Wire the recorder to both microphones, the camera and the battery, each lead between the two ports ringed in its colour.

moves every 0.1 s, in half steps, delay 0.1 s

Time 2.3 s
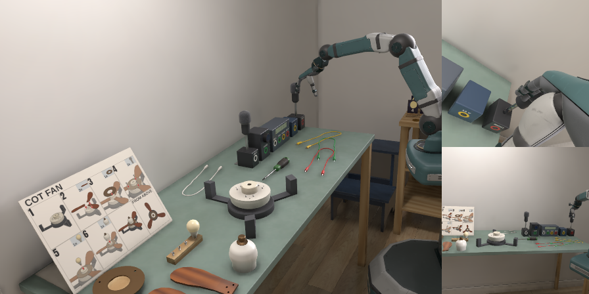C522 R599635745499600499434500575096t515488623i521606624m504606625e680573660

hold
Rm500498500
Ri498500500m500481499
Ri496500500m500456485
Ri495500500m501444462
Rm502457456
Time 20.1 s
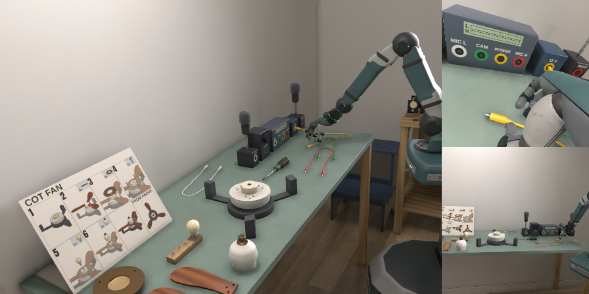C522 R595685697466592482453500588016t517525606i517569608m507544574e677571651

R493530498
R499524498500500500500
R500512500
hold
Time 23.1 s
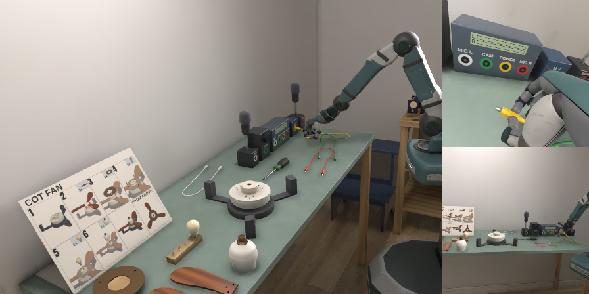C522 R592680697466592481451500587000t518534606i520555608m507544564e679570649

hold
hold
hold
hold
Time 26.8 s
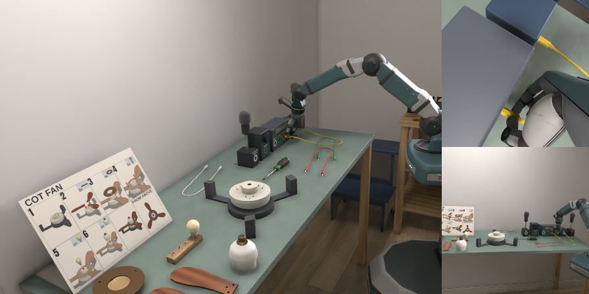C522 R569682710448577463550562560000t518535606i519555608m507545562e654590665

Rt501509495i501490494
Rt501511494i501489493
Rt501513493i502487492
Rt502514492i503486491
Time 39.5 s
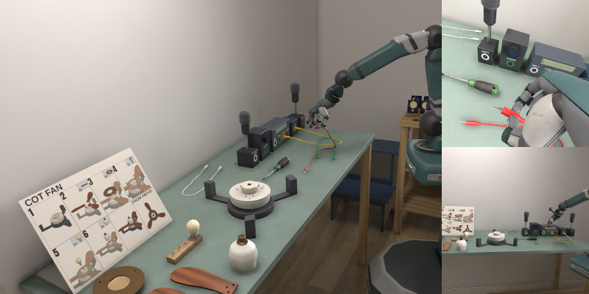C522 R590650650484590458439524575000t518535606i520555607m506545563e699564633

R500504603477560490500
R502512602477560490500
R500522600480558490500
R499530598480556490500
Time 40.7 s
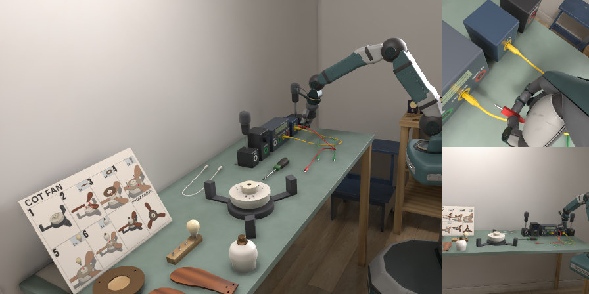C522 R586671708450578462541560569000t518535606i520555607m506545563e668577658

R488546527
R491532514500502500500
R495516506t502512494i502488493m500500499
Rt502507497i501492496
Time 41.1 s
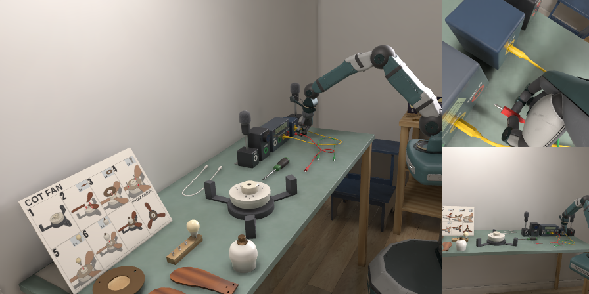C522 R583682714448577465546561564000t518535606i520555607m506545563e662584664

Rt501506497i501493496
hold
hold
hold
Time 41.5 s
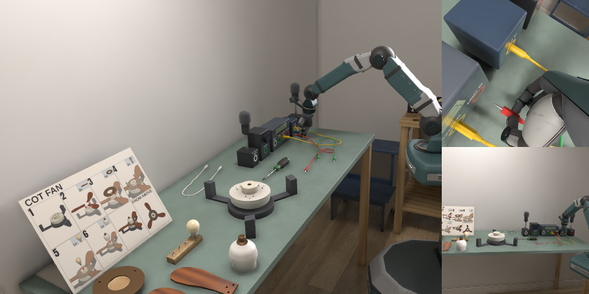C522 R582683715447577465546561564000t519535606i519555608m506545562e662584665

hold
R494498505
R486496511
R479498516
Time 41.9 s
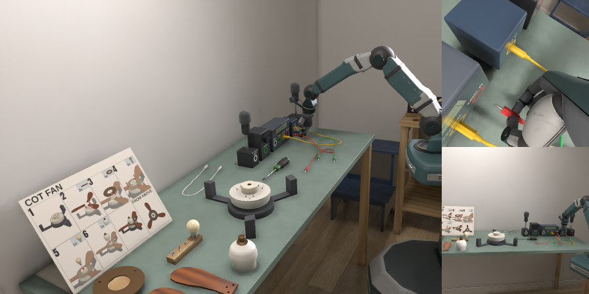C522 R582683715447577465546561564000t518535606i519555608m506545562e661584665

R476500515
R480500513
R484500509
R489500508
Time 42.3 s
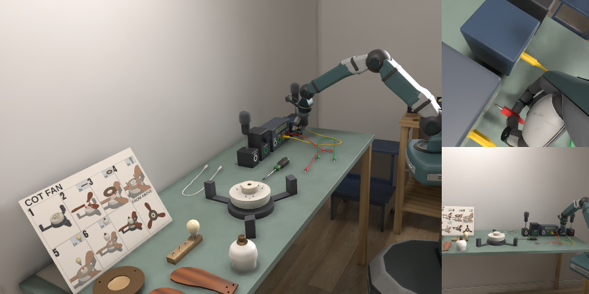C522 R578683718448577465546561564000t518535606i519555608m506545562e658588667

R490500507
R494500505
R495500504t501508496i502491495
Rt501510495i502490493
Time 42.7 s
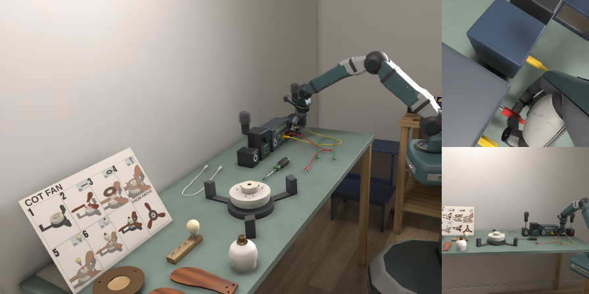C522 R576682719448577465546561564000t518535606i519555608m506545562e657589668

Rt502511494i502488492
Rt502513493i502486491
Rt503514492i501485489
Rt503515492i502484489
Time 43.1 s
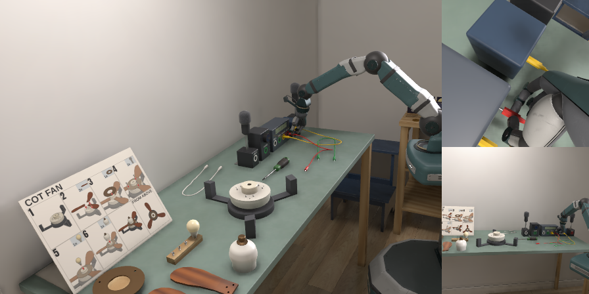C522 R576683720447577465547561564000t517535606i520555608m506545562e657589668

hold
hold
hold
hold
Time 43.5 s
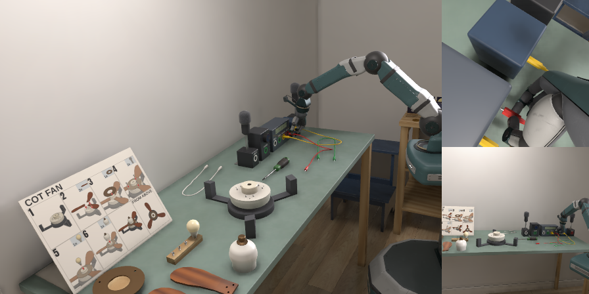C522 R576683720447577465546561564000t517535606i519555608m506545562e657589668

hold
hold
hold
hold
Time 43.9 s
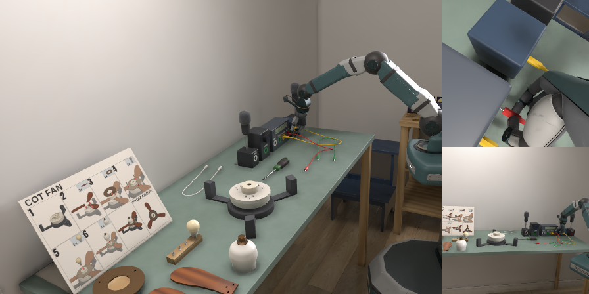C522 R576683720447577465546561564000t517535606i519555608m506545562e657589668

R495500504
R490500507t504521487i505480484m500500501
R487498510t505523486i505479483
R489498508t505524485i506477482
hold
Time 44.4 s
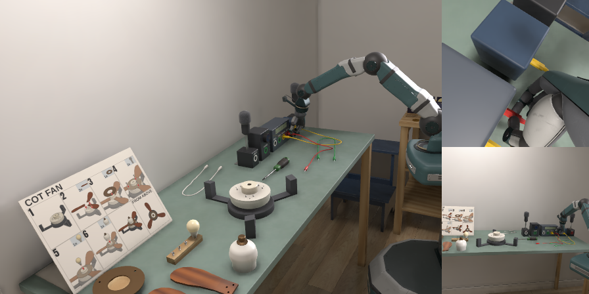C522 R575682720448578465546561564000t516536606i519555608m506545563e656590668

hold
hold
hold
hold
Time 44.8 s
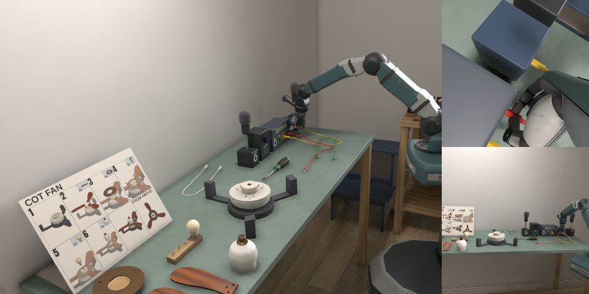C522 R574682720447577465546561564000t516536606i519555608m506545563e656591669

R492498506
hold
R489498508
R486498511
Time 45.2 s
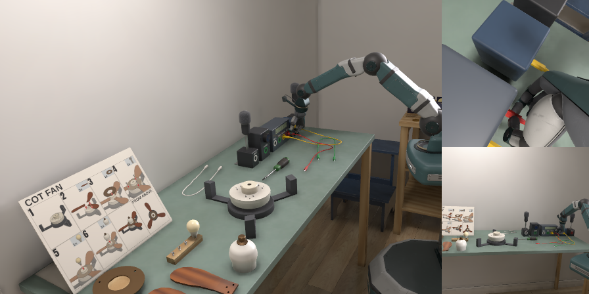C522 R574682721448577465547561564000t516536606i519555609m506545563e656591669

R484498512t505524483
R484496509
R486494508
R485494506
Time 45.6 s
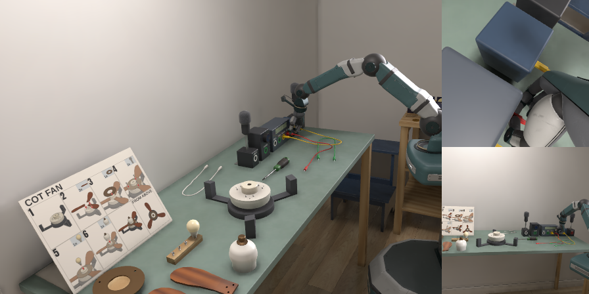C522 R573682721448578465547561564000t515536606i519555609m506545563e655592669

hold
hold
R495498504
R503500500
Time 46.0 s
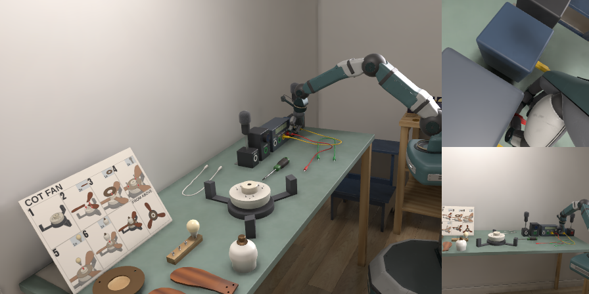C522 R573682721447577465547561564000t514536606i518555609m506545563e655592669

R504500499
R503500498
Rt505522485i506478482m500500499
Rt504519488i505481486
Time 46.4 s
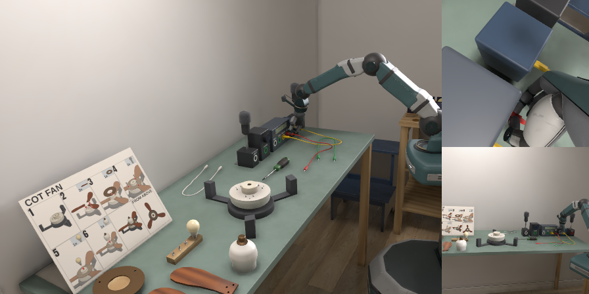C522 R573682721447577465546561564000t516536606i519555609m506545563e656591669

Rt503515491i504484489m500501498
Rt502511494i503488492
Rt502512493i503487491
R498500501t502513492m500499501
R495500504t502511494i503489493m500499501
R497500502t501504498i501496498m500500501
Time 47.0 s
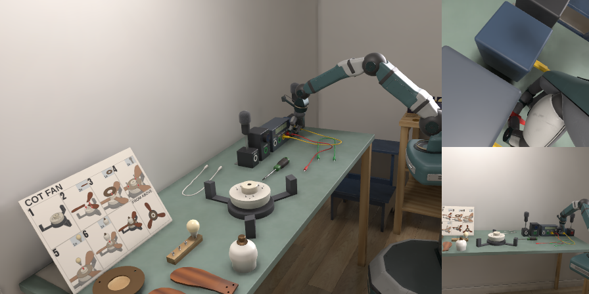C522 R574682721448577465546561564000t516535606i519555609m506546561e656591669

R501498502t501499500i500501500m500501499
R507490502500502500500t501496500i500504500
R516480505t501499500i500501500
R530468503500504500500t500497500i500502500
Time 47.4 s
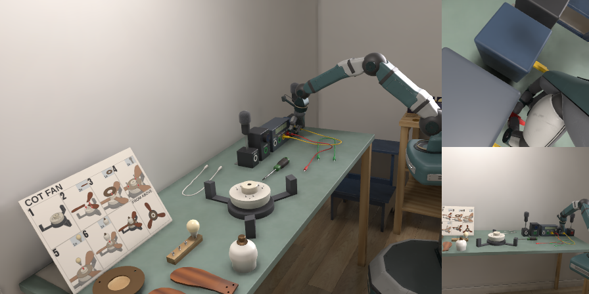C522 R574682721447577465547561564002t516534606i518557609m506546561e656591669

R540458497500504500500t499490501i498512499m500499505
R547448479t500492501i498511499m500500506
R546444465i499509499m500497508
R535454466t501500500m500500506
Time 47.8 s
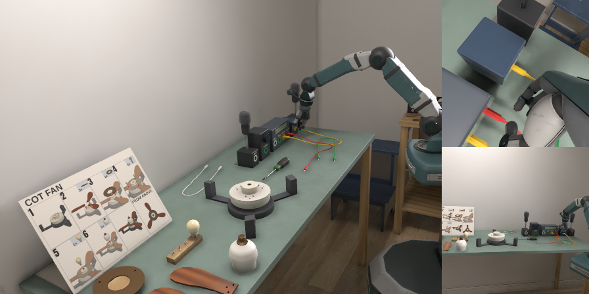C522 R582673720446577466548561563015t516526607i517566608m506545565e663583665

R520470477m500500505
R509488488499498498500m500500505
Rm500499504
hold
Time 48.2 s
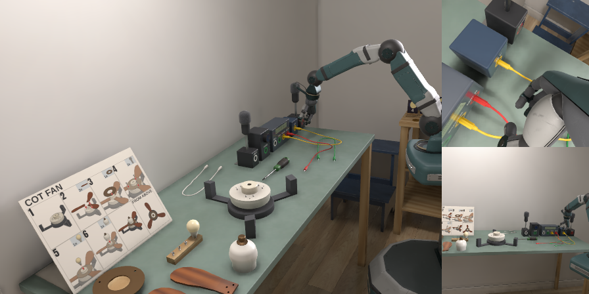C522 R587666715447577466548561563016t517525607i517569608m506545572e669578660

hold
R499488498
R498476491501496502500
R499468473505488504500
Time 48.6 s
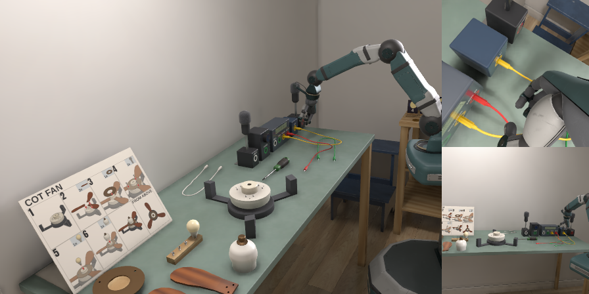C522 R587665715447577466548561563016t517526607i517569608m506544574e669578660

R498468451508478507500
R498476428514466509500
R498490414520456513500
R497502407521450514500
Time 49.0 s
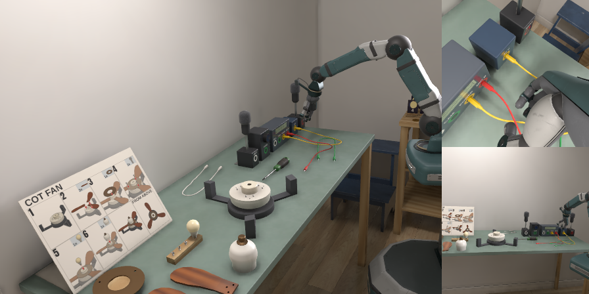C522 R587659705449577462534558574016t517526607i517569608m506544574e675573653

R497508407522450513500
R496514405524450515500
R496516405525448516500
R496520405526448515500
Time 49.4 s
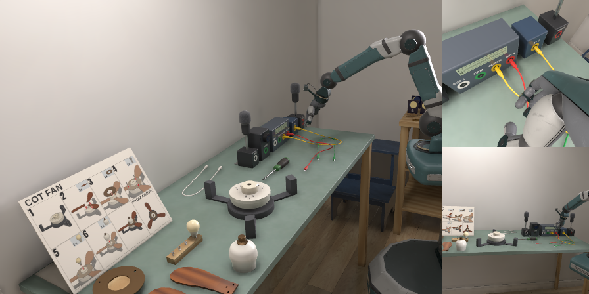C522 R586661685456579458498546589016t517526607i517569608m506544574e683568643

R496522405526450515500
R496524405526452515500
R495528404528452517500
R495536404528452517500
